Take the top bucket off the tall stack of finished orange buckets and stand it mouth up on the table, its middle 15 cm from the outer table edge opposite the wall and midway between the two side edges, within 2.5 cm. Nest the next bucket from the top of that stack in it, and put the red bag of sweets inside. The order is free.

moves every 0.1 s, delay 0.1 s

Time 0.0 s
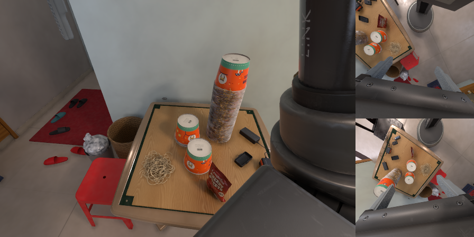C541 R534508357500600500422500437110e521470295 L455519300500600500422500437110e442474236

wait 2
R502501501500500499500
R505502502
R508503504499500497500
R511505505499500496500e494504509
R514506506498500495500e491506512
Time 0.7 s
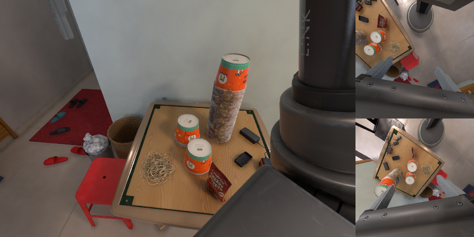C541 R536509357501600500422501437110e521470296 L455519300500600500422500437110e442474237

R518507507498500494500e491507514
R521508508497500492500e491508516
R525508508497500490500e490510519
R528508507496500489500e489511521
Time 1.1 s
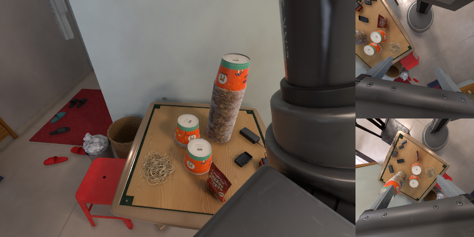C541 R542511360508600497422505437110e518473302 L455519300500600500422500437110e442474236

R530507506495499488500e488513523
R533506504494499487500e488515525
R534504502493499486500e487518526
R535501500492499484500e486521527
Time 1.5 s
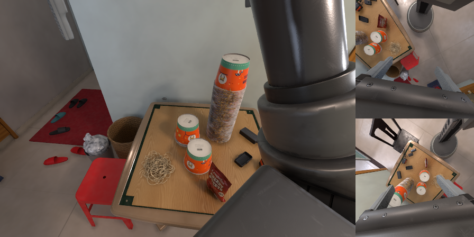C541 R554514362525596491425513436110e514478310 L455519300500600500422500437110e442474237

R535498497490499483500e485524529
R535494494489499481500e485526530
R533489491487499481500e485529531
R530484489485500480500e484532531
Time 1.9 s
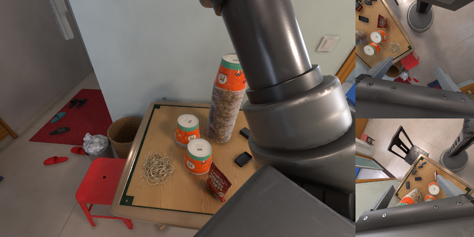C541 R567514362544587480429521433110e509486321 L455519300500600500422500437110e442474236

R524479486483500479500e484535530
R518474484482501478500e485538530
R510468482480501478500e485542529
R500463481479503477500e486546528
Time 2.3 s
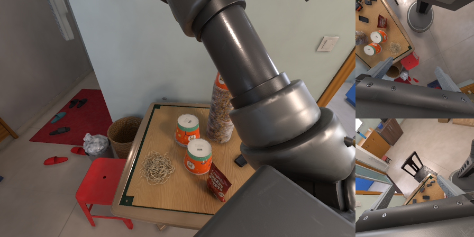C541 R577508357563570466435524428110e503499332 L455519300500600500422500437110e442474236

R489460480477505477500e487549527
R492458469481517474500
R499457453488531468500
R497457440495540461500e529541541
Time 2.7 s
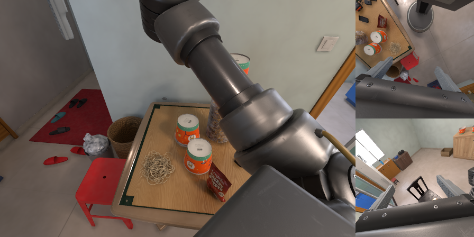C541 R576494350577536448438522425110e499516343 L455519300500600500422500437110e442474237

R482457439496543457500e537543538
R458458444494542454500e539547539
R434464455492541452500e543548535
R413475468491539451500e545548528
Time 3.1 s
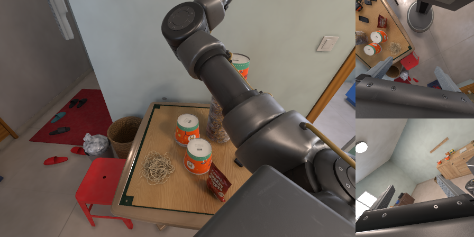C541 R569475326542492410428557462110e511532358 L455519300500600500422500437110e441474236

R397488480490539451500e550545525
R398499484493544465500e558528520
R406507486501550481500e566507515
R415516494511553492500e571495509
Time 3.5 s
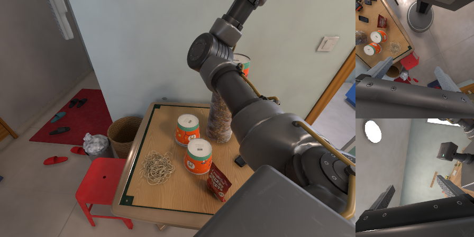C541 R533469317481474405458589483110e529548367 L455519300500600500422500437110e442474236

R421528511517553495500e573492504
R428541531520552495500e574492499
R440552549523549493500e573494494
R454562564525547491500e571498490
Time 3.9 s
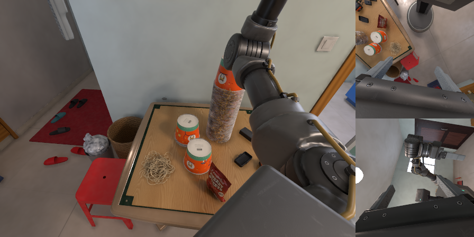C541 R505476318429490430467592520110e554546370 L455519300500600500422500437110e441474237

R467571567523540486500e560498488
R473581558516530480500e544499489
R477589546508521476500e528501492
R482593538503516475500e519503494
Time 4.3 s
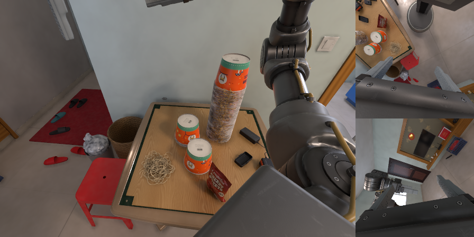C541 R486505343403520484508581558110e577546366 L455519300500600500422500437110e441474236

R491595534502514474500e517501494
R502595531502513474500e518501494
R513593527502511476500e516502493
R521593523501510476500e515506495
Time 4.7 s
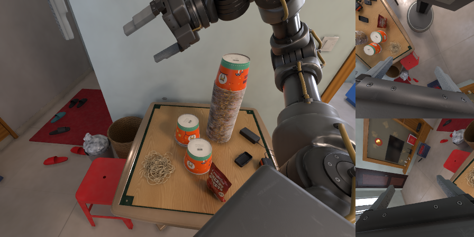C541 R482541357415552503544570556110e585547363 L455519300500600500422500437110e442474236

R527590518501508477500e514507495
R532588513500507477500e513507495
R537583507500505478500e514507494
R540576502499504479500e513508495
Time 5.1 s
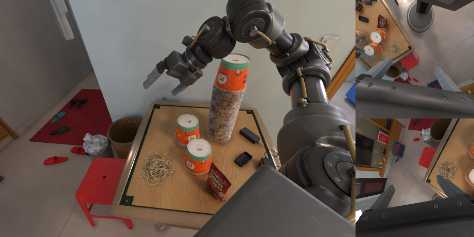C541 R491577365435575512569552550110e590550361 L455519300500600500422500437110e442474237

R543570497499503481500e512506493
R545565494498502482500e512507493
R546559490498501483500e512506493
R546557486497500483500e511509495
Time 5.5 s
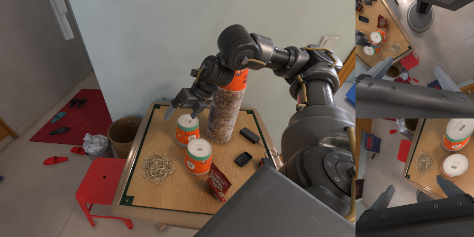C541 R505602365455588514581535547110e596553359 L455519300500600500422500437110e442474236

R546554483497500484500e510509494
R545550481496499485500e510509494
R543543480496498486500e509508495
R540536480496498488500e508507495
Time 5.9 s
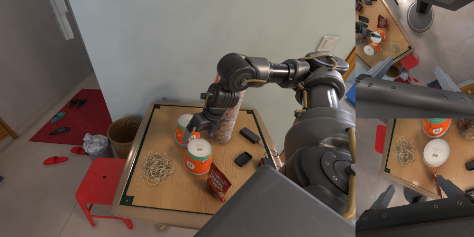C541 R525626358477597509587517545110e600556356 L455519300500600500422500437110e442474236

R536530480497498489500e507506495
R533526481497498491500e507505495
R529521482497498492500
R524517484497499493500
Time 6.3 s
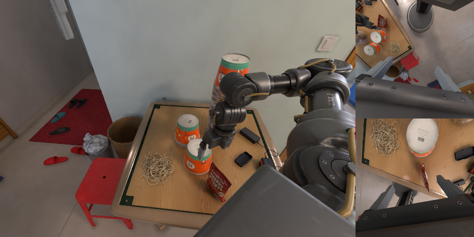C541 R539639351491599504588506548110e603559354 L455519300500600500422500437110e442474236

R520513487497499494500
R515510490498499496500
R511506492
R506504495499500499500
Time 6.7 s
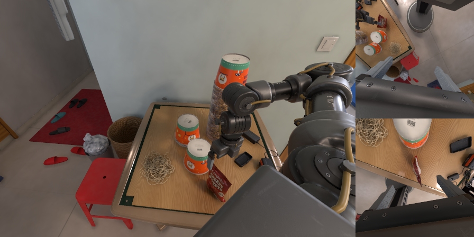C541 R547644346498600501587501549110e605561353 L455519300500600500422500437110e442474237

hold
R500500500500500499500
hold
hold
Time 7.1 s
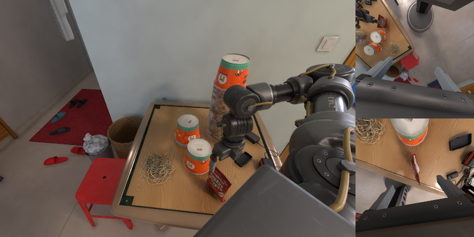C541 R549646344500600500587500549110e606561352 L455519300500600500422500437110e442474237

hold
R501519503500499500460
R502539506500499500460
R503550508500498500460e495514503
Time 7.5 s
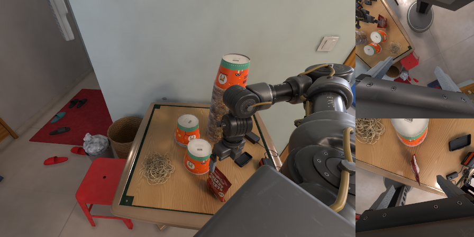C541 R549647345500600500587500549110e605562353 L455519300500600500422500437110e442474237

R502545508
R501537505500499501460
R500532501500500500463
R500529499
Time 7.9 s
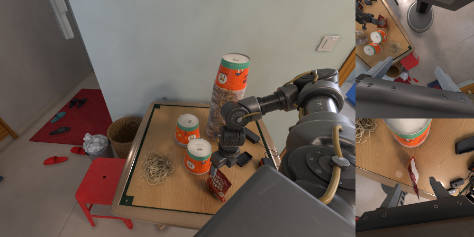C541 R550664347500600500586500551067e603567354 L455519300500600500422500437110e441474236

R500526499
R500516500
hold
R500500500500500501500
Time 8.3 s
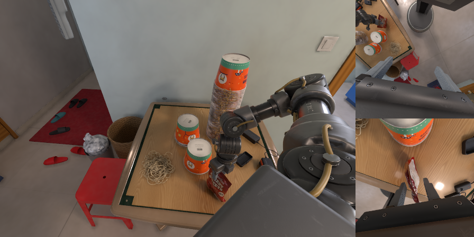C541 R550674347501600500586499551045e600571355 L455519300500600500422500437110e441474237

R500500499
hold
hold
R500499500500500500496
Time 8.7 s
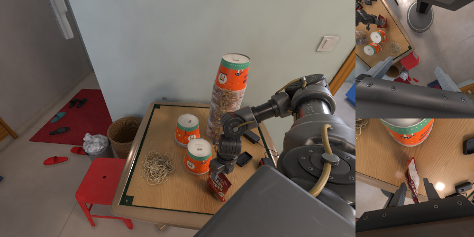C541 R550675347500600500586500551045e601571355 L455519300500600500422500437110e441474237

hold
hold
R500500500500500500496
hold
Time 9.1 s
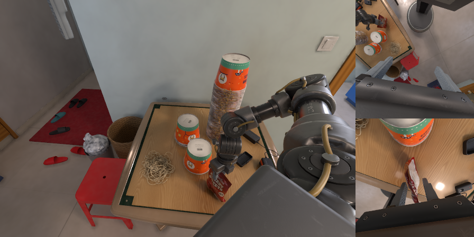C541 R550674347500600500586500551037e601571355 L455519300500600500422500437110e441474236

R500500500500500500496
hold
R500500500500500500496
hold
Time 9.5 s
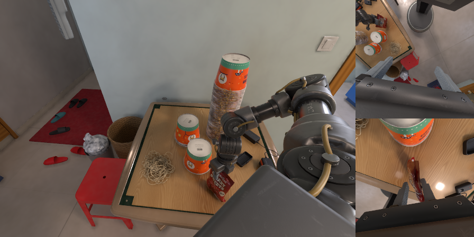C541 R550675347500600500586500551029e601571355 L455519300500600500422500437110e441474236

R500500500500500500496
hold
R500500500500500500496
hold
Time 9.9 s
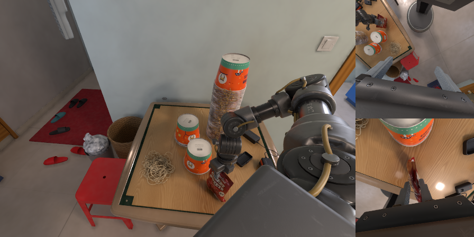C541 R550675348500600500586500551025e601571355 L455519300500600500422500437110e441474236

R499500500500500500496
hold
R500499499500500500496
hold
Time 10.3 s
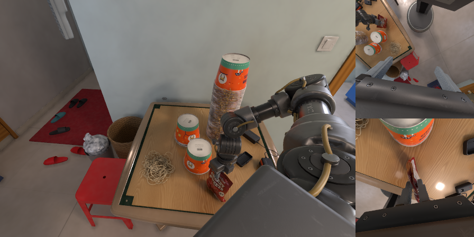C541 R550675348500600500586500551013e601571355 L455519300500600500422500437110e441474236

R500500500500500500497
hold
R500500500500500500497
hold
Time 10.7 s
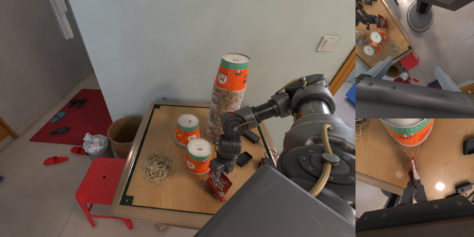C541 R550675348500600500586500551006e601571355 L455519300500600500422500437110e441474236

R500499500500500500497
hold
hold
hold
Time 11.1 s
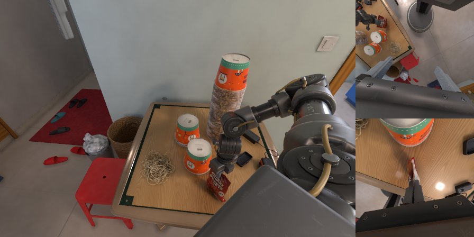C541 R550674348500600500586500551002e601571355 L455519300500600500422500437110e441474236

hold
R500500499500500500506
hold
hold
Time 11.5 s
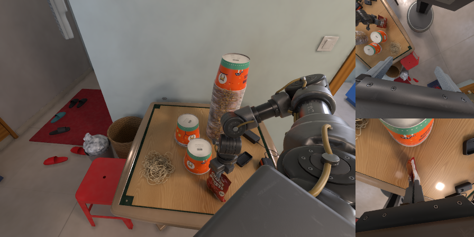C541 R550674348500600500586500551002e601571355 L455519300500600500422500437110e441474236

hold
hold
hold
hold
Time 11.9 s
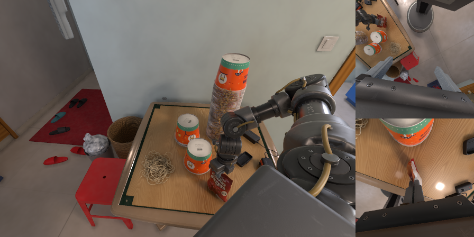C541 R550675347500600500586500551002e601571355 L455519300500600500422500437110e441474236

hold
hold
hold
hold
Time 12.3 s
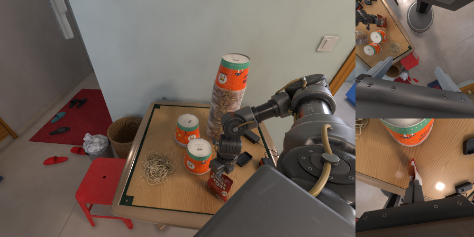C541 R550675347500600500586500551002e601571355 L455519300500600500422500437110e441474236

hold
hold
hold
hold
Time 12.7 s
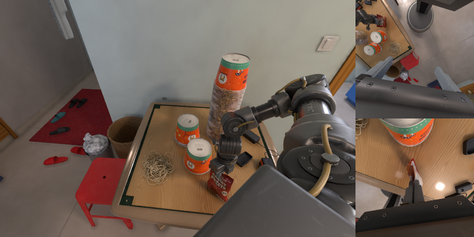C541 R550675347500600500586500551002e601571355 L455519300500600500422500437110e441474236

hold
hold
hold
hold
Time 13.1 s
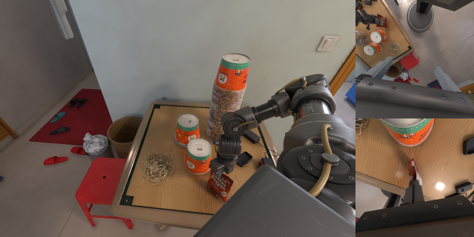C541 R550675347500600500586500551002e601571355 L455519300500600500422500437110e441474236

hold
hold
hold
hold
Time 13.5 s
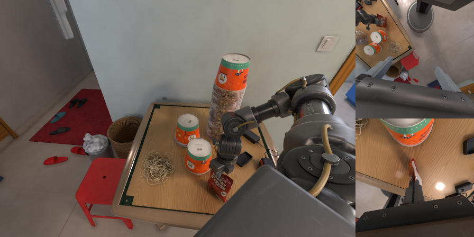C541 R550675347500600500586500551002e601571355 L455519300500600500422500437110e441474236

hold
hold
hold
hold
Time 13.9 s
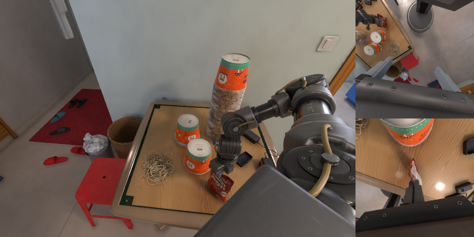C541 R550675347500600500586500551002e601571355 L455519300500600500422500437110e441474236

hold
hold
hold
hold
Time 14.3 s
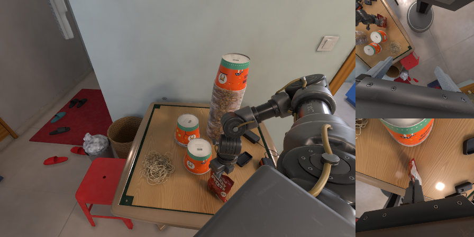C541 R550675347500600500586500551002e601571355 L455519300500600500422500437110e441474236

hold
R498489499
R494479496501500499500
R483478489501498499500
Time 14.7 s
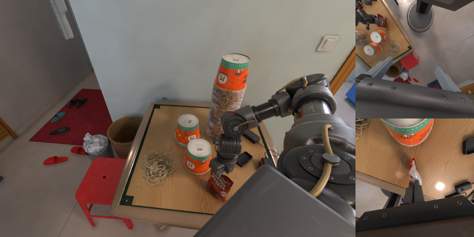C541 R549672347500600500586500551002e601571355 L455519300500600500422500437110e441474236

R471485481500496499500
R461492476500494500500e452506523
R454496475500493500500
R451499482500492500500
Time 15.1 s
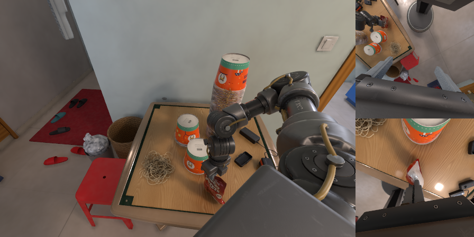C541 R540667341500600501584500554002e591571360 L455519300500600500422500437110e441474237

R449500491499491500500
R448500501499490500500
R446500507500490500500
R447500509500490500500
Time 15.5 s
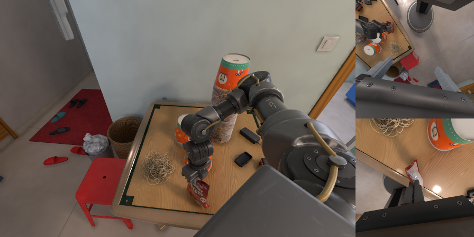C541 R521668337500600500577500564002e568575367 L455519300500600500422500437110e442474236

R448500510500490500500
R456504508500491500500
R467509506500493500500
R483515503e483507498
